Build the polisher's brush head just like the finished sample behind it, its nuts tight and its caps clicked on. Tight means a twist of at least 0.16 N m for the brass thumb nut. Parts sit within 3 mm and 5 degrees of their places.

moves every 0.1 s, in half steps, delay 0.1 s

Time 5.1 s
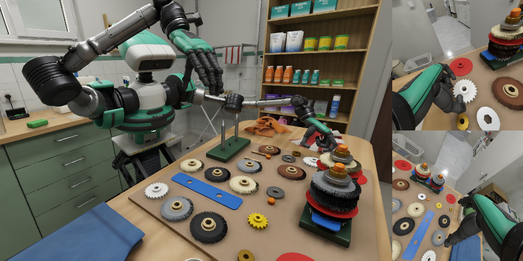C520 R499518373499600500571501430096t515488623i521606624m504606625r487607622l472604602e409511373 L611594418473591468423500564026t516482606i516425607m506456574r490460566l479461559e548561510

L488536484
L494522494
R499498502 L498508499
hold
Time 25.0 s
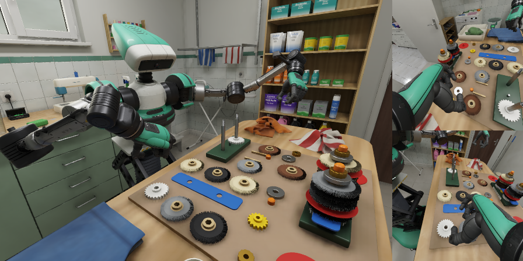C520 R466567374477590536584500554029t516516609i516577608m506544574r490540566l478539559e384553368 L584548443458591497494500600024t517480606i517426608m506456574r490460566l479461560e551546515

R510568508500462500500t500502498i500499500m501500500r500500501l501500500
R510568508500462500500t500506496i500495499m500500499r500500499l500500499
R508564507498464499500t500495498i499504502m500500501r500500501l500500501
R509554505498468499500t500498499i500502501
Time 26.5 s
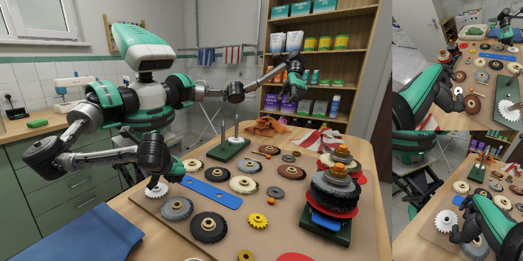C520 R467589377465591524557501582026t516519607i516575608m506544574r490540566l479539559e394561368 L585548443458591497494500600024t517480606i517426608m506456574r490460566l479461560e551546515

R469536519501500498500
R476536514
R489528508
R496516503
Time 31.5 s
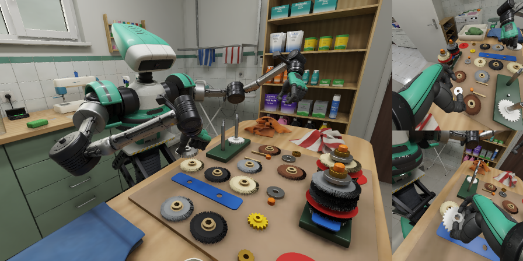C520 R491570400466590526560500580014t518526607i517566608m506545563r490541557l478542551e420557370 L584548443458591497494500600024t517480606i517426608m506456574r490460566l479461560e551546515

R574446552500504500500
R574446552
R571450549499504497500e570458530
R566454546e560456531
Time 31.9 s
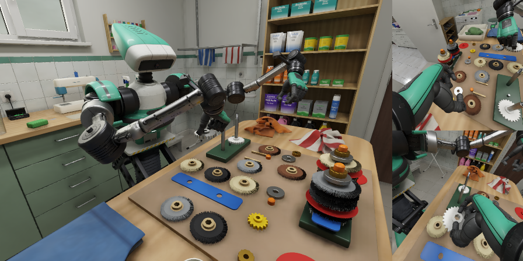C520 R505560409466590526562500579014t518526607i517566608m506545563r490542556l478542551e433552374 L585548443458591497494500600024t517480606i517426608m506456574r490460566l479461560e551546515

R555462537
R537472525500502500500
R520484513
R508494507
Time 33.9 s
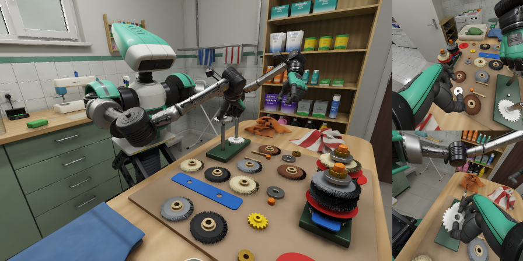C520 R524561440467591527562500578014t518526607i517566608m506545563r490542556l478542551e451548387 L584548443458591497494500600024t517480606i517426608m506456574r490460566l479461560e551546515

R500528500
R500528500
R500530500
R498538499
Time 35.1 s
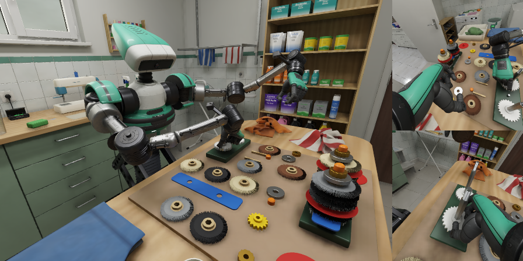C520 R524591440467590527562500578014t518526607i517566608m506545563r490542556l478542551e447563387 L584548443458591497494500600024t517480606i517426608m506456574r490460566l479461560e551546515

R500516500t499506498i501493497r500501500
R500508500t500502499i501498499
Rt500499500i500501500r500499500
Rt500498500r500499500
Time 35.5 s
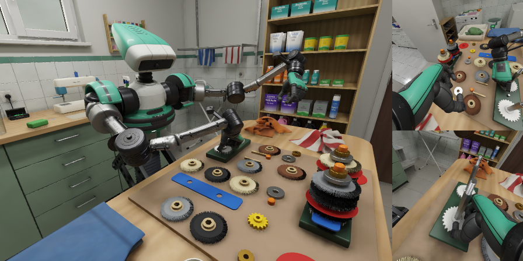C520 R524593440467591526561500579015t518526607i518567608m506545563r490542556l478542551e447564387 L584548443458591497494500600024t517480606i517426608m506456574r490460566l479461560e551546515

R500500500t499497500i499502500
Rt499497500i499502500
Rt499495500i499507500m500500502r500500501l500499501
Rt499497499i499505499m500499506r500498503
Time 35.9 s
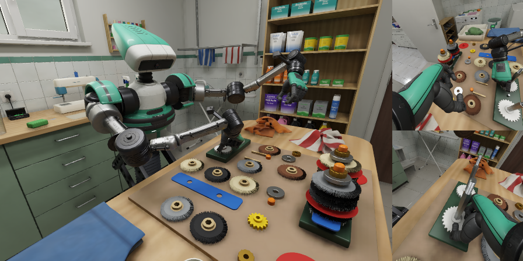C520 R524593440467591526561500579021t517522607i517570609m506545563r490542556l478541551e447564387 L585548443458591497494500600024t517480606i517426608m506456574r490460566l479461560e551546515

Rr500499506l500498505
R500496500t500504499i500497499m500499509r500499509l501498508
R500486500t500502500i500497500r500500506l501499506
R500470500t501504500i501495499m500500502r500500502l501500502
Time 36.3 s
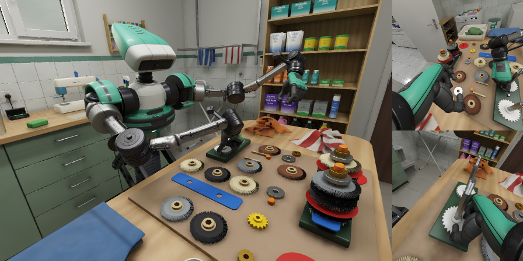C520 R524593440467591526561500579020t516522606i517572607m506543572r490540564l479539558e447564387 L584548443458591497494500600024t517480606i517426608m506456574r490460566l479461560e551546515

R499442502t500501500i500499500m500501501r500500501l500500501
R499416502t500502499i500497499r499500500
R499398502t500499500i500501500r500500501e511452497
R499392497500502500500t500501500i500499500e513444498
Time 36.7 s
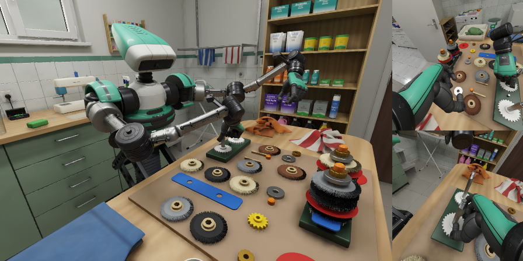C520 R524576440467591526562500579017t517524606i517568607m506544574r490540566l479539559e449557387 L584548443458591497494500600024t517480606i517426608m506456574r490460566l479461560e551546515

R500404479500506500500i500501501e506448494
R502428460498510499500t500500501
R504472427495518497500
R508508404493524496500
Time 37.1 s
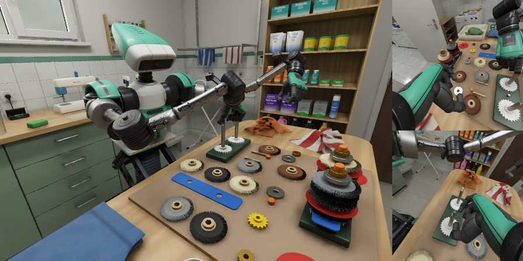C520 R524562434469592526566500575017t517525606i517569608m506544574r490540566l479539560e450549385 L584548443458591497494501600024t517480606i517426608m506456574r490460566l479461560e551546515

R508528390493528496500
R508530390491530495500
R507530392490530497500
R507528392490528497500e467496477
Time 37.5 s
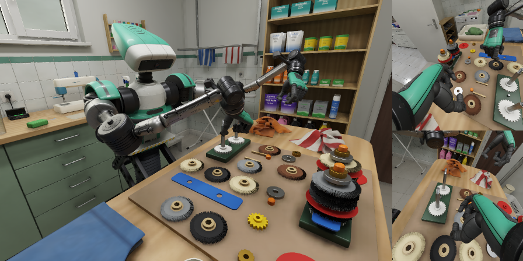C520 R527568409479594526582502558017t517524607i517569608m506544574r490540566l479539560e440550378 L584548443458591497494500600024t517480606i517426608m506456574r490460566l479461560e551546515

R507528392491528495500
R507528392489528494500
R507530392491528495500
R509528393490528497500
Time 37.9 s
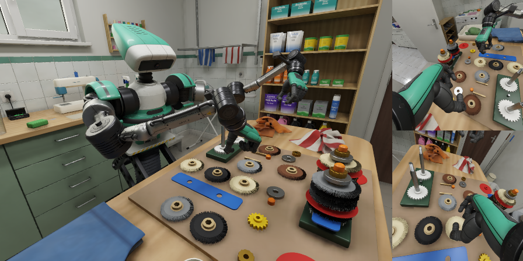C520 R529574385487596524592503540017t517524607i517569608m506544574r490540566l479539560e435550375 L584548443458591497494500600024t517480606i517426608m506456574r490460566l479461560e551546515

R509528393489528496500
R509528393489528494500
R509530393491530495500
R508530395491530495500
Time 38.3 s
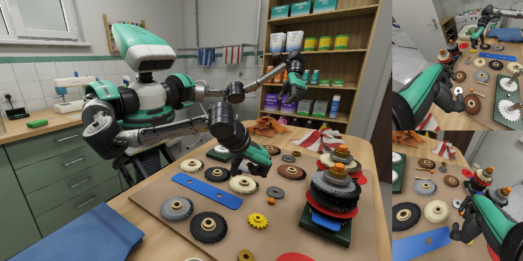C520 R531581362494598520598502519017t517524607i517569608m506544574r490540566l479539560e435550374 L584548443458591497494500600024t517480606i517426608m506456574r490460566l479461560e551546515

R509526402489526496500
R509522414490522497500
R507516438493518496500
R505510462495512497500
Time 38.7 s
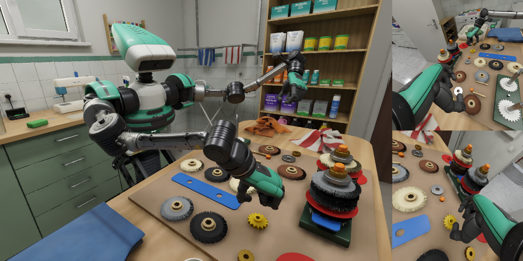C520 R533586345499599516600501504017t517524607i517569608m506544574r490540566l479539560e438549376 L584548443458591497494500600024t517480606i517426608m506456574r490460566l479461560e551546515

R502504483
hold
hold
R500500500
hold
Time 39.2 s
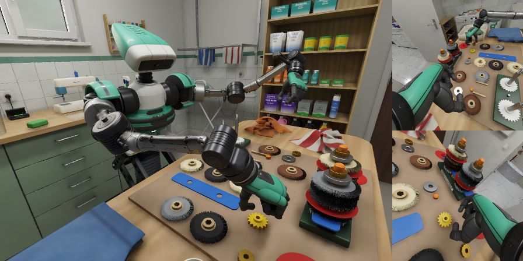C520 R533587341500599514600500500017t517524607i517569608m506544574r490540566l479539560e440548377 L584548443458591497494500600024t517480606i517426608m506456574r490460566l479461560e551546515

hold
R500504504
R500514509
R500528516e483514493
R502540522
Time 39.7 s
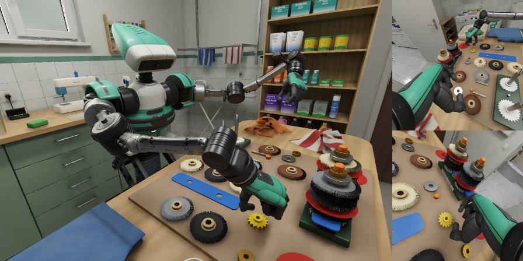C520 R534589343500599514600500500017t517524607i517569608m506544574r490540566l479539560e438550376 L584548443458591497494500600024t517480606i517426608m506456574r490460566l479461560e551546515

R501544519
R500542512
R499532506
R501522503500498500500t500503500i500497500
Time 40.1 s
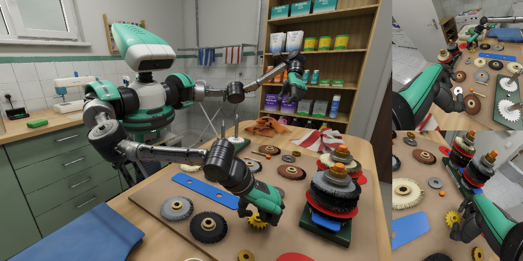C520 R534598346500599514600500500017t517524607i517569608m506544574r490540566l479539560e436554376 L584548443458591497494500600024t517480606i517426608m506456574r490460566l479461560e551546515

R499510502t501505500i501495500
R499502502500500500500
Ri501495500
R500498500t500502500i500495500
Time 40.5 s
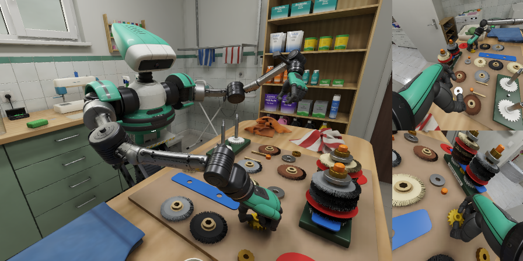C520 R534600346500599514600500501011t517528607i518565608m506544574r490540566l479539560e436555376 L584548443458591497494500600024t517480606i517426608m506456574r490460566l479461560e551546515

Ri499500500
Rt500500499i500499499
Rt500503497i501496497m500500498r500501498l500501498
Rt500506496i501492496m500500497r500500497l501500497
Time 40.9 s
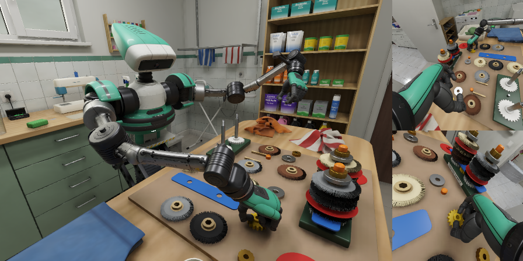C520 R534600346500599514600500501010t517529607i518563608m506544574r490540566l479539559e436555376 L584548443458591497494500600024t517480606i517426608m506456574r490460566l479461560e551546515

R500498500i501493497m500500497l501501497
R500486500t501507498i502492497m500500497r500500497l501501497
R501472503m500500497r500500497
R499458513i501491497m500500497l500500498
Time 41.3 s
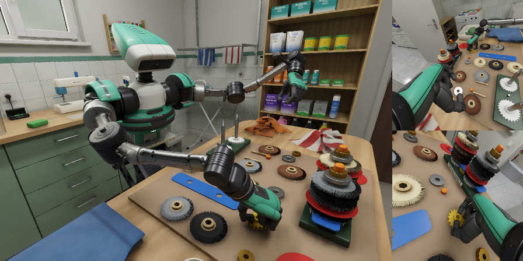C520 R534598346500599514600500501008t518530606i518562608m506544570r490540562l479540556e436554376 L585548443458591497494500600024t517480606i517426608m506456574r490460566l479461560e551546515

R499454527500498500500m500500497r500500497l500500498
R501466539500488500500
R502482554500474500500m500500497r500501497l500501498
R503490573500464500500
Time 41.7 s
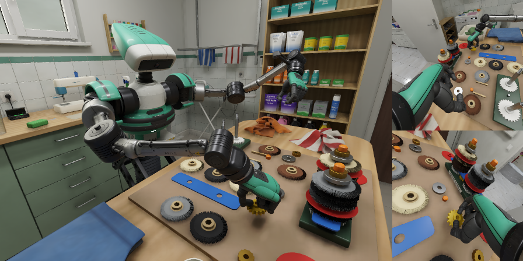C520 R534591351500599514600500504008t518530607i518562608m506544567r491540559l479540553e434553375 L584548443458591497494500600024t517480606i517426608m506456574r490460566l479461560e551546515

R506492588500462500500t500507496m500500497l500501498e504502502
R506492597500462500500m500501498r499501498
R503490598502462501500
R503490598502462501500
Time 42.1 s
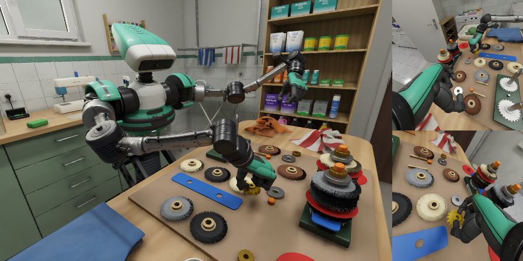C520 R535589371496599512594500534008t518530607i518562608m506545563r490541557l479542551e436554376 L585548443458591497494500600024t517480606i517426608m506456574r490460566l479461560e551546515

R504492596500462500500i502492495r500502499
R506492597500462500500
R505490599502462501500
R505490599502462501500
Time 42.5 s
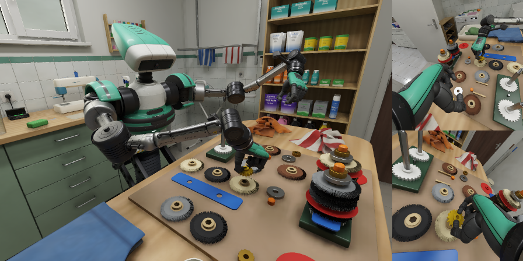C520 R535587392492599511581500558008t518530607i518562608m506545563r490543556l478542551e441555379 L584548443458591497494500600024t517480606i517426608m506456574r490460566l479461560e551546515

R503490598500462500500e535494524
R504490596500462500500e536490527
R504490596500462500500
R503490598502462501500
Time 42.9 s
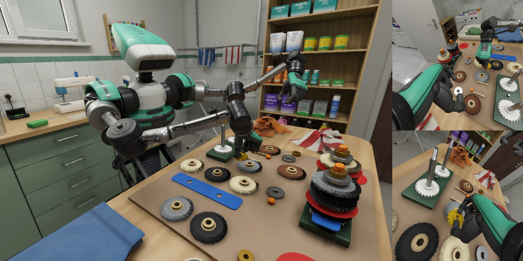C520 R536585412490599508562500579008t518530607i518562608m506545563r490543556l478542551e448554385 L584548443458591497494500600024t517480606i517426608m506456574r490460566l479461560e551546515

R504490596502462501500
R503492589500466500500
R504492580500470500500e536482538
R502494558500478500500e526478528
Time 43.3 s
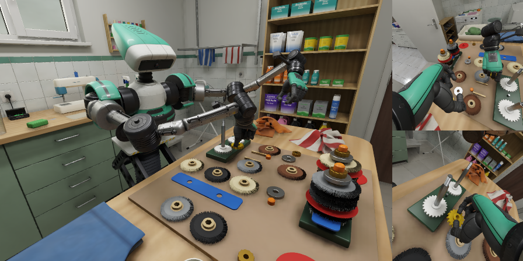C520 R537584431487599505539500592008t518530607i518562608m506545563r490543556l478542551e457552394 L585548443458591497494500600024t517480606i517426608m506456574r490460566l479461560e551546515

R500494537500486500500e515484518
Re506492506
R500500504
R500500500
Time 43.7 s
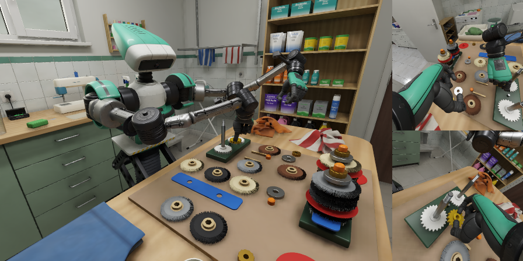C520 R537583438487599504531500595008t518530607i518562608m506545563r490543556l478542551e459550396 L584548443458591497494500600024t517480606i517426608m506456574r490460566l479461560e551546515

hold
hold
R498500508
R496502516e499494497
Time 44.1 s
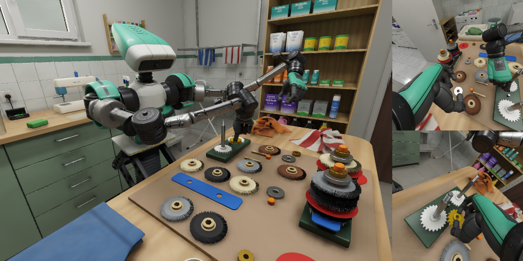C520 R537583439487599504531500595008t518530607i518562608m506545563r490543556l478542551e459550396 L584548443458591497494500600024t517480606i517426608m506456574r490460566l479461560e551546515

R492506532e498490495
R489508544e497488494
R488512551e497488496
R488512546e499486497
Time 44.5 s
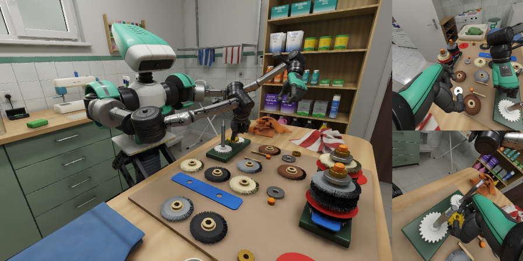C520 R535585447487599504531500595008t518530607i518562608m506545563r490543556l478542551e459548395 L585548443458591497494500600024t517480606i517426608m506456574r490460566l479461560e551546515

R492514532e498492499
R496516516e498498499
R497516505e499496497
R499520502e499496497
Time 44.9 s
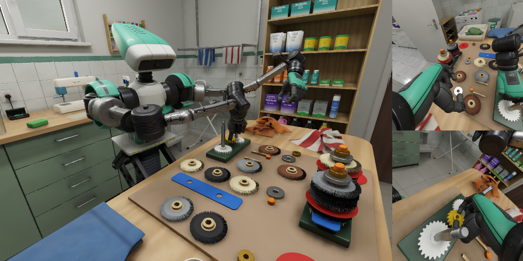C520 R534588452487599504531500595008t518530607i518562608m506545563r490543556l478542551e459546395 L584548443458591497494500600024t517480606i517426608m506456574r490460566l479461560e551546515

R500520500e499496497
R500520500501498498500e498498499
R499518502
R500514500t500504498i501493497
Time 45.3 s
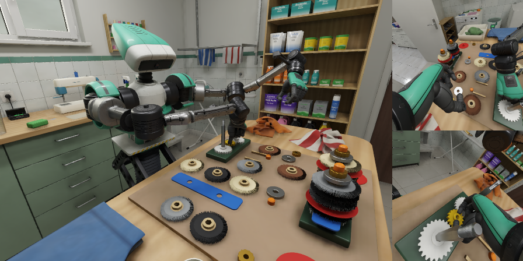C520 R534592452487599504530500595008t518530607i518562608m506545563r490543556l478542551e458546395 L584547443458591497494501600024t517480606i517426608m506456574r490460566l479461560e551546515

R500510500t500502499i500498499
Rt500499500i500501500
Rt500498500
Rt500497500i500502500
Rt500497500i500503500
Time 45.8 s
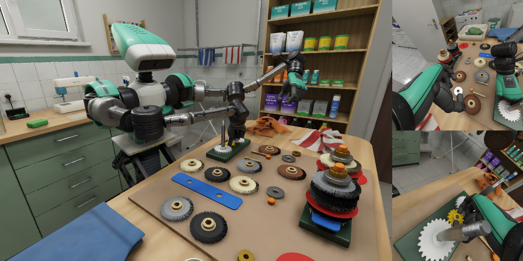C520 R534594452487599504530500595011t518528607i518564608m506545563r490543556l478542551e458546395 L584548443458591497494500600024t517480606i517426608m506456574r490460566l479461560e551546516

Rt499495500i499506500m500499502r500499501l500499501
Rt499497500m500499505r500499502l501497503
Rm500498507r500498506l500498505
Rt499499500m500499507r500499504
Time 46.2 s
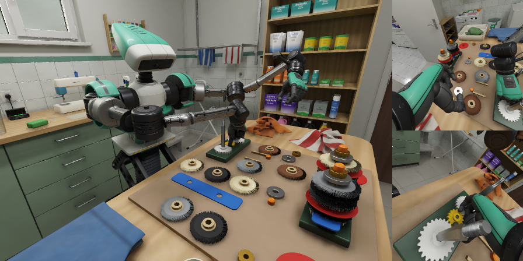C520 R534594452487599504530500595017t517524607i517570608m506544568r490542558l479539554e458546395 L585548443458591497494500600024t517480606i517426608m506456574r490460566l479461560e551546515

R500488500t499494500i499506499m500500506r500499507l500500502
R500474500t498488504i498511504r500499505l501500502
R499450502t498485511i498516512r500499503
R499426502t499486515i499520517m500500501r500500502l500500502e502462501
